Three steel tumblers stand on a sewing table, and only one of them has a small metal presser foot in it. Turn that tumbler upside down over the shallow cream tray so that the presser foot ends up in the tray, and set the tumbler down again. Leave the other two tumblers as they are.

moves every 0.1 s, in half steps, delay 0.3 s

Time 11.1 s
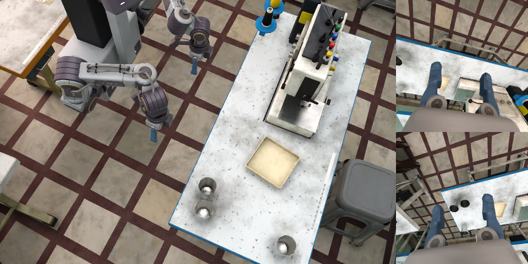C565 R478768380500600500540500592072e419716398 L509775449500600500540500592072e479721500

hold
B500500497
B501500489
B502500477
B502501465
B503501454
B503501445
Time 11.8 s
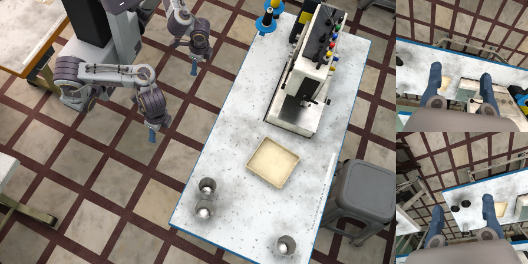C565 R474768377500600500544500590072e417716398 L509775445500600500544500590072e480721498

B504501438
B504501431
B505500426
B505500423
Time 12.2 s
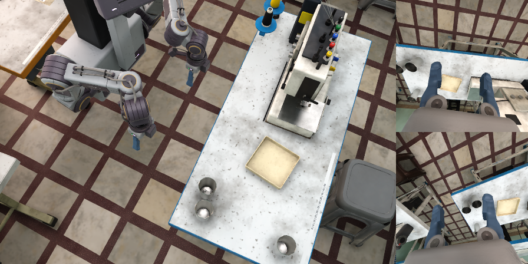C565 R459768369500600500559500581072e407716399 L505775430500600500559500581072e485721488

B505501422
B505501422
B505501424
B504502428
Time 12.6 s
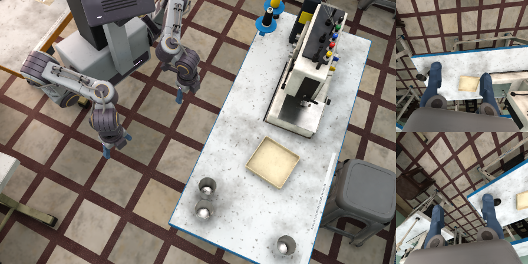C565 R439768362500600500574500567072e393716403 L497775413500600500574500567072e490721471

B503502433
B503502440
B503502449
B502502459
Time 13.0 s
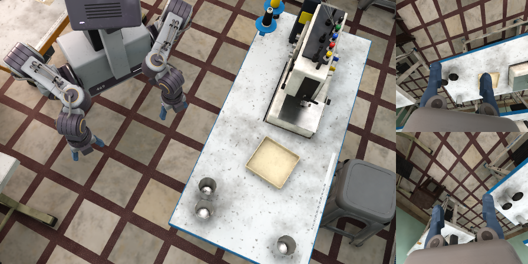C565 R418768360500600500587500549072e381716410 L485775397500600500587500549072e491721456

B501501470
B501501481
hold
hold
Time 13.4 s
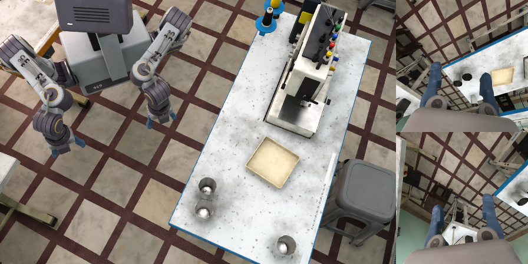C565 R405768362500600500593500538072e376716416 L477775389500600500593500538072e490721447

hold
hold
hold
hold
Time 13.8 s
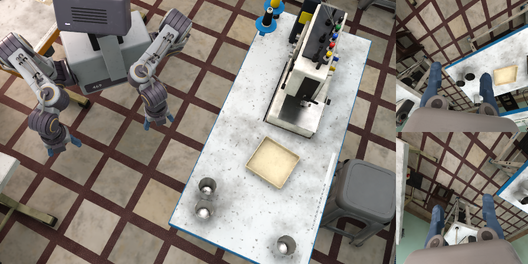C565 R404768362500600500593500536072e375716416 L476775389500600500593500536072e490721446

L507506495495498497500
L518512487489496493500
L537528475478494487500
L553542462467492482500
L564560453459490477500
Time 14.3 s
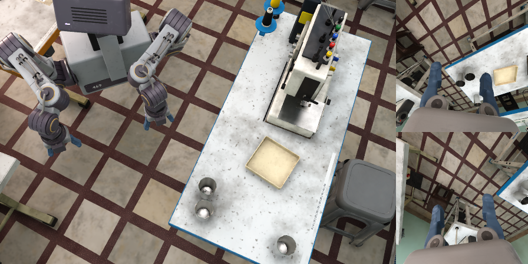C565 R404768362500600500593500536072e375716416 L476776388501600499593500537072e491721446

L569572446452488474500
L571584446450486475500
L571590446450486475500
L572596448452488474500
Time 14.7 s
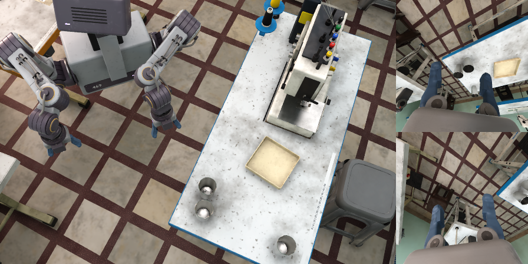C565 R404768362500600500593500536072e375716416 L487785381514597478590497543072e501724446

L570600452452488474500
L566602454452488474500
L563602457452488474500
L555600462454488474500
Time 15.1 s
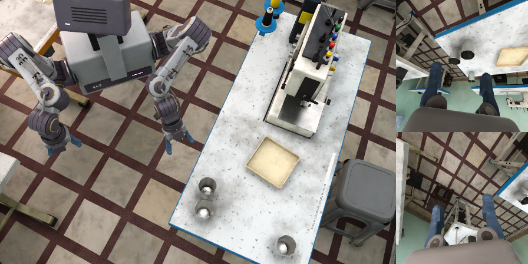C565 R404768362500600500593500536072e375716416 L499801372530584455586496550072e507730441

L550592467456490476500e488574427
L537572475465492481500e486566439
L524550483474494485500e488552457
hold
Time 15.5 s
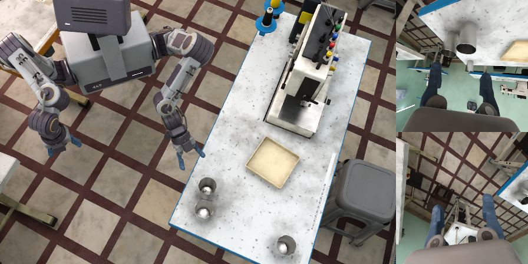C565 R404768362500600500593500536072e375716416 L508816365543567440582498557072e506740430

L506512497
L502504500
hold
hold
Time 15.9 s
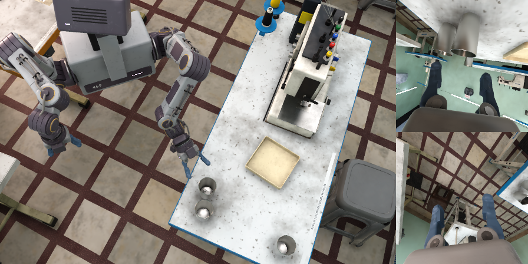C565 R404768362500600500593500536072e376716416 L511824363550555433580500559072e505746425

L500516500
L500536500500502500500
L505562493
L510580484
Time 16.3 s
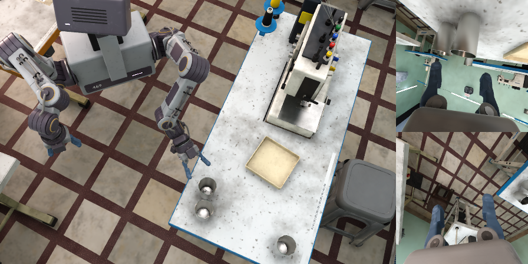C565 R404768362500600500593500536072e376716416 L512825363550554433580500560072e505747425

L520584473
L525580464
L529566462
L527552462
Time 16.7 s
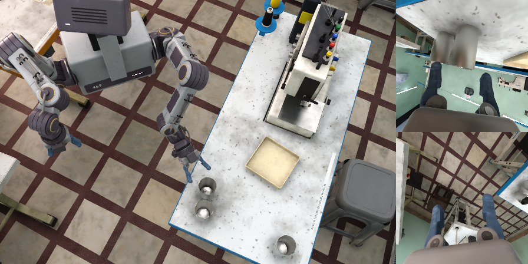C565 R404768362500600500593500536072e376716416 L513836360550555432581500559072e504755420

L522536471
L517522479
L511512488
hold
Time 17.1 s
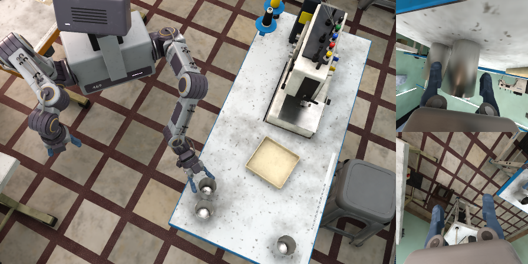C565 R404768362500600500593500536072e376716416 L517846354550554432581500559072e504764417

hold
L500500500500500500480
L500500500
hold
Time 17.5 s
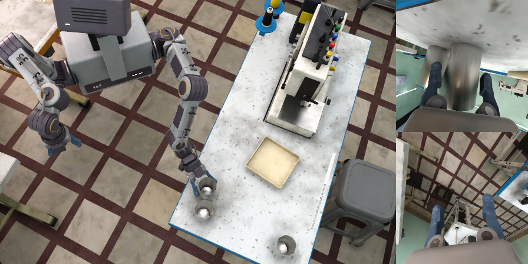C565 R404768362500600500593500536072e376716416 L519847352549555432581500559072e504765417

hold
hold
hold
hold
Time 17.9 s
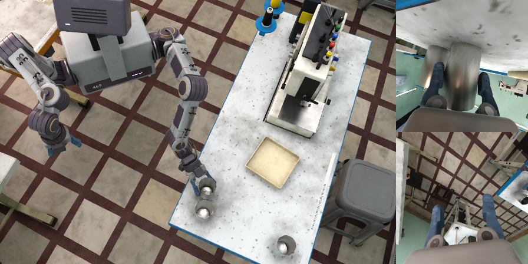C565 R404768362500600500593500536072e376716416 L519847352550554432581500559063e504765417

L500492500
L500482500
L500462500
L500444500
L500430500
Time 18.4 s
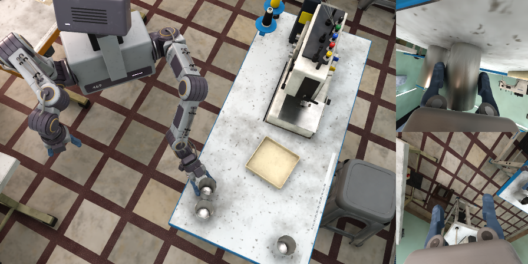C565 R404768362500600500593500536072e376716416 L519846353549555432581500559062e505765417

L500424500
L500430500
L500444500
L502464500
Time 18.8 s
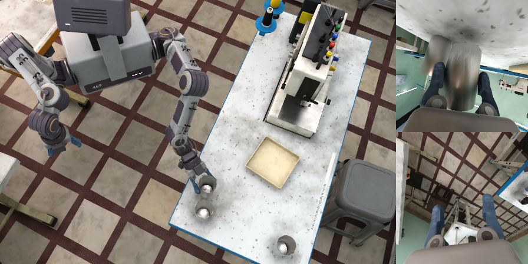C565 R404768362500600500593500536072e376716416 L519836353549555432581500559062e505757420

hold
hold
hold
L500500498
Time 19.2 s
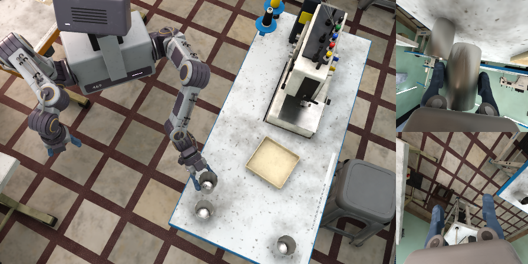C565 R404768362500600500593500536072e376716416 L519829353549555432581500559062e506751423

hold
hold
L513500506
L530500514502500498500
L561502530507500495500
